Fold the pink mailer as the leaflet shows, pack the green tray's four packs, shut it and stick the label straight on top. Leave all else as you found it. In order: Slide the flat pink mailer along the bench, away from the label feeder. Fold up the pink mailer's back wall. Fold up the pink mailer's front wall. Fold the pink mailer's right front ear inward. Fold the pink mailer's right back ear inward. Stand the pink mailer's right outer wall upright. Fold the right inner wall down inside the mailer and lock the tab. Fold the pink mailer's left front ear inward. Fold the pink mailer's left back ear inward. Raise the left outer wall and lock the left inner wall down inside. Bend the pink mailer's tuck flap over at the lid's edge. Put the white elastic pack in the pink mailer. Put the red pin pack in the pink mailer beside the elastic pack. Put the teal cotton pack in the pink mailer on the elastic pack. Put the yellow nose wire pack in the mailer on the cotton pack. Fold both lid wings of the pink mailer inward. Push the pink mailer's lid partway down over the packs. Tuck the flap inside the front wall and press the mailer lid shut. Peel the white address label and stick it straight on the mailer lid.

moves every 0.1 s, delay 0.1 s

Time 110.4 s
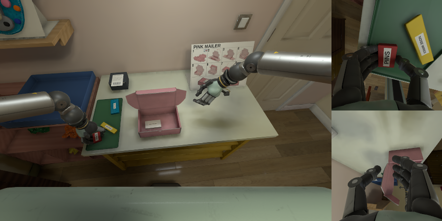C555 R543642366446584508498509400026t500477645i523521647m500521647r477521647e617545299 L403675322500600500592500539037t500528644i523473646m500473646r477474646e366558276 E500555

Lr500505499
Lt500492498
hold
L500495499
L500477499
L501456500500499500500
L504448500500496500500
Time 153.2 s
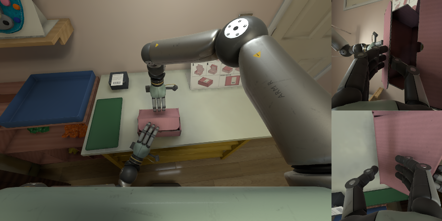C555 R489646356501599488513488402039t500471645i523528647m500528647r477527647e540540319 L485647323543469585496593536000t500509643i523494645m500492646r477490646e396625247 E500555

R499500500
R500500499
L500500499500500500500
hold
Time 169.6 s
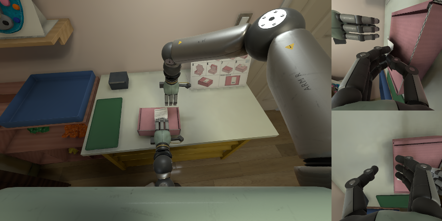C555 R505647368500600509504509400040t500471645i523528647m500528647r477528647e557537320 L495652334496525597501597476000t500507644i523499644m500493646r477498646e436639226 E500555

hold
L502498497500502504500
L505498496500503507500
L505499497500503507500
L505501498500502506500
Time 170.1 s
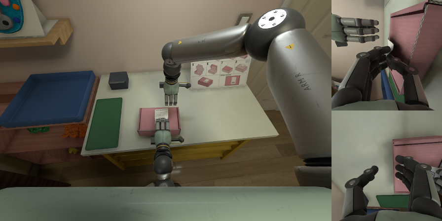C555 R505647368500600509504509400040t500471645i523528647m500528647r477528647e557537320 L496651333497524597495597475000t500507644i523499644m500493646r477498646e436639226 E500555

L503503498500501504500
L501503498
hold
hold
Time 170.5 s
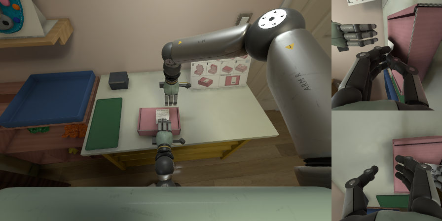C555 R505647368500600509504509400040t500471645i523528647m500528647r477528647e557537320 L497652333497524597489596476000t500507644i523499644m500493646r477498646e436639226 E500555

hold
R488505494
R477511490
R475514489
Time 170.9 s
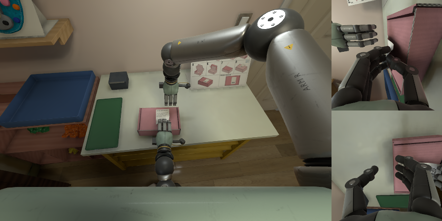C555 R502648367500600508504508400040t500471645i523528647m500528647r477528647e553540321 L497653333497524597489596475000t500507644i523499644m500493646r477498646e436639226 E500555

R478514491 Lm500510496
R487513494
R496512497
R501512499
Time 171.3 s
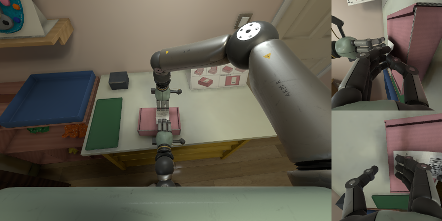C555 R495655364500600508504508400040t500471645i523528647m500528647r477528647e548545321 L498652333497524597489596475000t500507644i523499644m500494646r477498646e437639226 E500555

R501511499
R500507498
hold
R500505499
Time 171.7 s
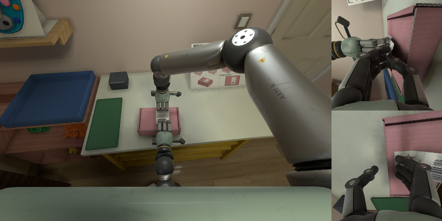C555 R494657364500600508504508400039t500471645i523527646m500527646r477527646e547546321 L497653333497524597489596476000t500508644i523499644m500494646r477497647e436639227 E500555

Ri500501501
Rr500502501 Lt500495498m500507496
L500498500t500498499m500502499r500501500
Ri500502501 Lt500501500m500499500r500499500
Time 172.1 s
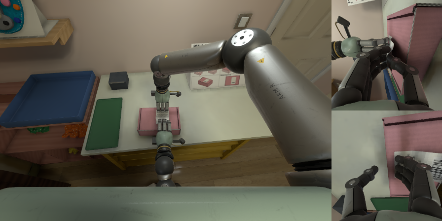C555 R494657364500600508504508400039t500471645i523527646m500527646r477527646e547546321 L497653333497524597489596475000t500508644i523499644m500494646r477497647e437639227 E500555

Rm500502501 L500497500i500499500
L500497500t500501500i500498500m500499500r500499500
Ri500502502r500503501 Lt500501500m500499500r500498500
L500498500t500503500i500496500m500497500r500496500
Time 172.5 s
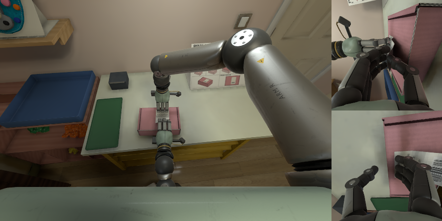C555 R494657364500600508504508400039t500471645i523527646m500527646r477527646e547546321 L497652334497524597489596476000t500509644i523498644m500493647r477496647e437639227 E500555

Rm500502502 L500497501t500508500i500491501m500493500r500491500
Rr500503501 Lt500513500i500487502m500490500r500487500
Ri500503501 L500498501t500514500i500489502m500492500r500490500
Ri500503501 L499498499t500512500i500493501
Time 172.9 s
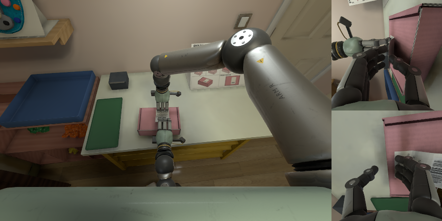C555 R494657364500600508504508400039t500471645i523527647m500527647r477528647e547546321 L498651334497524597489596476015t500517644i523488645m500485647r477486647e437639228 E500555

Rm500503501 L499497491t500508500i500496501
L500499482500501500500t500503500i500499501m500501500r500501500
L501502477498504497500t500494499i500501500m500502499r500502499
Ri500503501 L502507477496506495500t500490498i500504499m500504499r500504499
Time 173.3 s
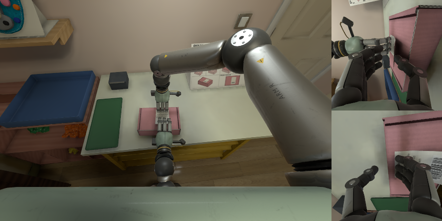C555 R494657364500600508504508400039t500471645i523528647m500528647r477528647e547546321 L498651329499525597489596475026t500526645i523483647m500483647r477483647e434638223 E500555

L502512479496507494500t500500501i500500499m500500501r500499500
L502516482496508493500t500500501i500499501m500499501r500499501
L501520489497506495500t500498501
L501523496t500498499i500501500m500501499r500501500
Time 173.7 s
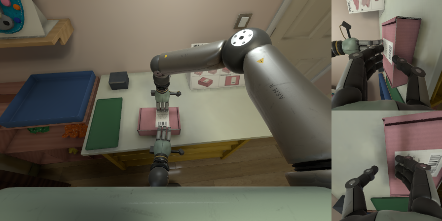C555 R494657364500600508504508400039t500471645i523528647m500528647r477528647e547546321 L499657321512530595495595470021t500522645i523484647m500484647r477484647e424636220 E500555

L501526500t500499500i500500499m500500499r500500499
L501524502
L500515501t500497500i500501500m500501500r500501500
Lt500493498i500503499m500503499r500503499
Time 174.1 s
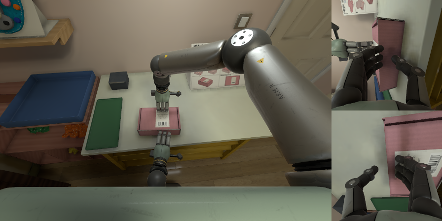C555 R494657364500600508504508400039t500471645i523528647m500528647r477528647e547546321 L499666321513531594496595470019t500520644i523484646m500484646r477484646e425636220 E500555

Lt500491497i500505499m500504499r500505499
Lt500500501i500498501m500498501r500498501
Li500497501r500497501
R501505494 Lm500497501
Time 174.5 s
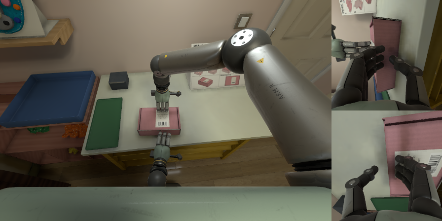C555 R494657364500600508504508400039t500471645i523528647m500528647r477528647e547546321 L499668321513531594496595470012t500515644i523486646m500485646r477486646e425636220 E500555

R501505488m500503500r500501500
R501505483
R501505480i500505501
R500505479i500507501m500505501r500503501
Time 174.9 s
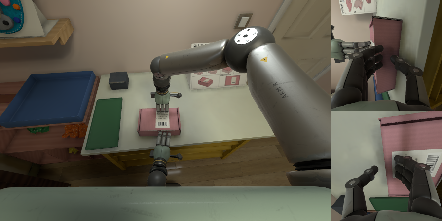C555 R495657360500600508504508400038t500471645i523525646m500527646r477527646e550545321 L499668320513531594495595470016t500518645i523484647m500483647r477484646e425636220 E500555

R500505478m500505501
R501506479i500508502r500504502
R501506479i500508502m500506502
R501506478r500506502
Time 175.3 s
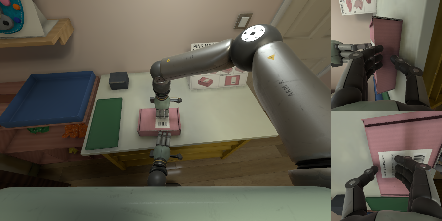C555 R495658352500600509504509400038t500471645i523526646m500527646r477525646e553544322 L499667320513531594496595470016t500518645i523484647m500483647r477484646e425636220 E500555

R501506478i500509502
R501506478r500507502
R501506478i500509502m500507502r500508502
R501506478
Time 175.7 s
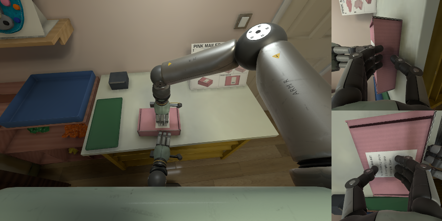C555 R494658344500600509504509400038t500471645i523527646m500527646r477525646e555544322 L499667320513531594495595470016t500518645i523484647m500483647r477484646e425636220 E500555

R501506479r500508501
R501506485i500508502r500508501 Lr500499501
Rr500508501
Rm500507501
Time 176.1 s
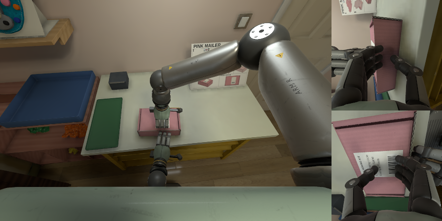C555 R495658339500600509504509400039t500471645i523528646m500527646r477528647e555544322 L499667320513531594495595470016t500518645i523484647m500483647r477484646e425636220 E500555

hold
Lr500498500
hold
Rr500504501
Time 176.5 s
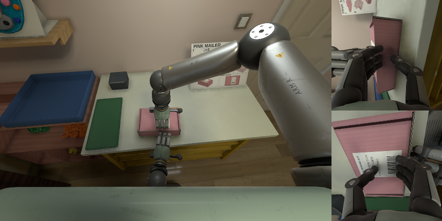C555 R495658339500600508504508400042t500471645i523529647m500530647r477530647e555544322 L499668320513531594496595470017t500518645i523484647m500483647r477484646e425636220 E500555

Rr500503501
R502503497t500499500i500507502 L499499498t500502500i500498500m500499500r500497501
R508488498 L491495488500502500500m500498500r500496501
R517472500t500497500i500509501m500505501r500504501 L483490478500505500500m500499500r500498501
R529466503i500501499m500500499r500500499 L477487482500507500500t500504500i500497500m500496500r500497500
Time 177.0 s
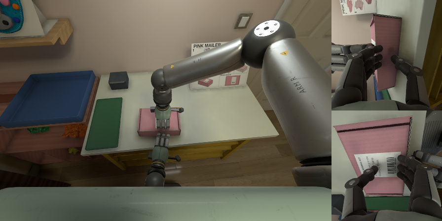C555 R498652338500600508504508400046t500470645i523535648m500534647r477533648e560540321 L495665315516531594494595469019t500519645i523482647m500482647r477481647e418634216 E500555

R539472504t500497500i500497498m500498499r500499499e538478494 L474487493500508500500t500502500i500499500m500499500r500500499
R544478506t500496500i500498499m500499499r500500499e541479491 L473488499500509500500t500504500i500496500m500496500r500497499
R545480507t500497500e540482489 L473489501500509500500t500501500i500499500m500499500r500499500
R544480506t500496500i500502500m500503500r500503500e539485487 L473489501501509500500t500504500i500496500m500496500r500496500
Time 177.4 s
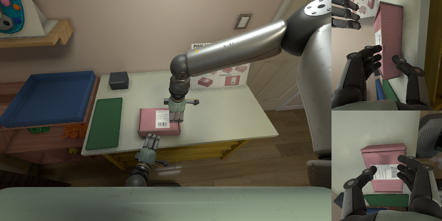C555 R516642341500600509504509400049t500466645i523533647m500533646r477533647e577531317 L484660314528532591491595470026t500522645i523479647m500479647r477479646e397625219 E500555

R544478505t500498500i500501500m500501500r500501500e540484484 L473488500501509500500t500501500i500499500m500499500r500499500
R544479504t500495500i500504500m500504500r500504500e538485482 L473488499500508500500t500505500i500496500m500496500r500496500
R542480504 L472487499500508500500t500501500i500499500m500499500r500499500
R525488502m500503500 L474488499500509500500t500504500i500496500m500496500r500496500
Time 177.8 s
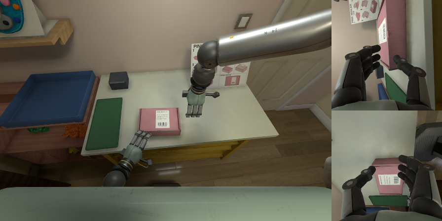C555 R535633344499600509504509400056t500462645i523536647m500536646r477536646e594525310 L472655314539531586487595472031t500525645i523476647m500476647r477476647e377610225 E500555

R508496501 L474489500500509500500t500501500i500499500m500499500r500499500
R500500500r500501500 L473489501501508499500t500504500i500496500m500496500r500496500
L474489500501508499500t500507500i500493500m500493500r500494500
L484493499500506500500t500509500i500491500m500491500r500491500
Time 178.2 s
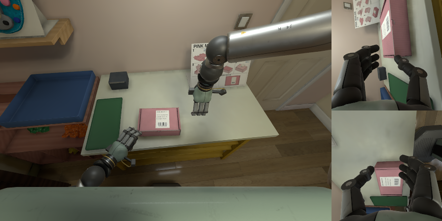C555 R537632344500600509504509400058t500461645i523537647m500537646r477537646e596524309 L460651314550531581484595474039t500529645i523472647m500472647r477472647e364591229 E500555

L496497499
Lr500496500
hold
hold
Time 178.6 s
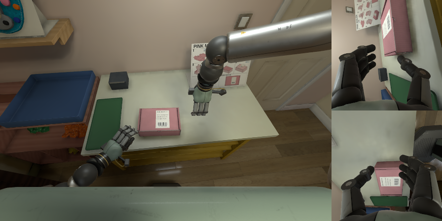C555 R537632344500600509504509400058t500461645i523537647m500537646r477537646e596524309 L459650314552531580483595474052t500535645i523466647m500466647r477466647e363589230 E500555

hold
R500499499
R500499500 L501500499
hold
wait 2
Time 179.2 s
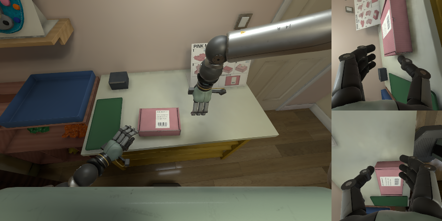C555 R537632345500600509504509400058t500461645i523537647m500537646r477537646e595524309 L459650314552531580483595474052t500536645i523466647m500466647r477466647e363589230 E500555

hold
hold
hold
hold
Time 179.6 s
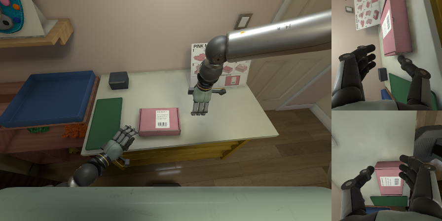C555 R537632345500600509504509400058t500461645i523537647m500537646r477537646e595524309 L459650314552531580483595474052t500536645i523466647m500466647r477466647e363589230 E500555

hold
hold
hold
hold
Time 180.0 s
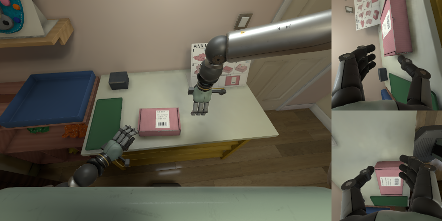C555 R537632345500600509504509400058t500461645i523537647m500537646r477537646e595524309 L459650314552531580483595474052t500536645i523466647m500466647r477466647e363589230 E500555

done
